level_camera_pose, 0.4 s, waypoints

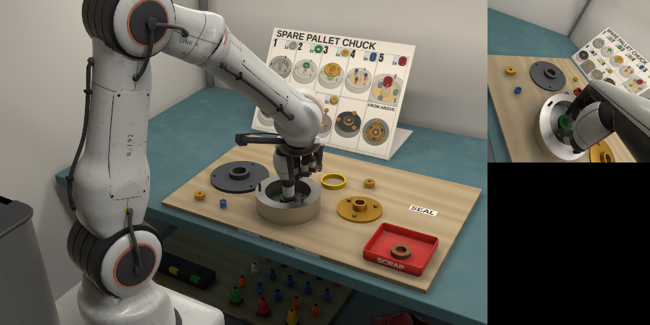R 61 728 1147, 0 100 0, 5 0 100, 17, tips 22 40 176, 22 94 178, 9 63 91, -15 60 82, -31 58 74. Base. Camera 776, -3 49 87, 100 6 0
R515682537500600500505500600017t500500500i500500500m500500500r500500500l500500500 B500500500

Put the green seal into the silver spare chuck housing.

R515683537500600500505500600002t500505499i501494499m500500501l501500500
